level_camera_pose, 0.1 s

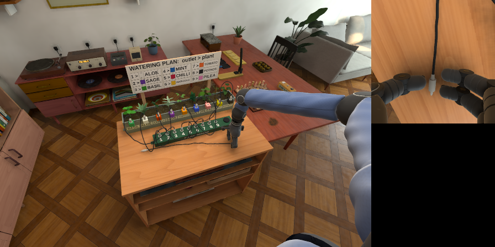R 299 896 672, 4 100 -1, 3 1 100, 22, tips 0 -23 158, 15 22 160, -15 22 160. Base. Camera 920, 0 73 68, 100 0 0
R575724418504600499503501600022t500500500i500500500m500500500 B500500500

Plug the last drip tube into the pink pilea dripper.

R575727418504600499503501600022
